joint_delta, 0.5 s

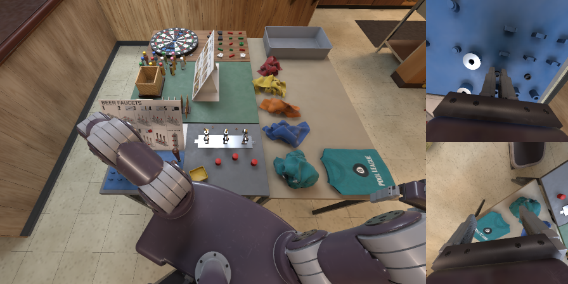R joints 43 24 -4 118 0 41 -43, 322 -432 360, 0 0 -100, 0 100 0, 94. L joints 77 63 43 53 0 20 -53, 152 593 14, 0 0 -100, -41 91 0, 13. Torso joints 915. Base. Head 25 60. Camera 1 29 918, 45 21 -87, 42 -91 0

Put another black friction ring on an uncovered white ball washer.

L428323568642507466544496 B500500500
